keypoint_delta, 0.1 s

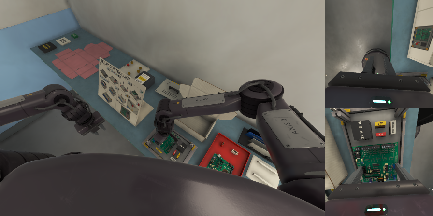R 12 666 206, 0 100 -1, -64 0 -77, 94. L -331 594 227, 0 100 0, 73 0 69, 30. Base. Head 10 58. Camera 741, 0 85 53, 100 0 0

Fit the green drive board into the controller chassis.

R500520500493499493505499508 L500500500 B500500500 E500500
